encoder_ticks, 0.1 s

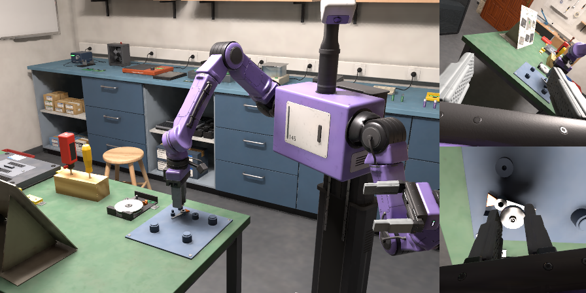R joints 136 -3 13 95 2 -48 80, 525 -152 56, 0 0 -100, 75 66 0, 30. L joints 4 19 -113 120 57 126 -65, 367 457 257, 78 -62 -7, -56 -75 36, 94. Torso joints 747. Base. Camera 1106 973 698, -52 -79 -34, -84 55 0
3597,2018,2192,3132,2075,1499,2958,30,2092,2260,759,3410,2702,3485,1310,94,747,0,0,2048

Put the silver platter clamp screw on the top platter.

3527,2134,2225,3034,1955,1421,2659,19,2092,2260,759,3411,2702,3485,1311,94,747,0,0,2048
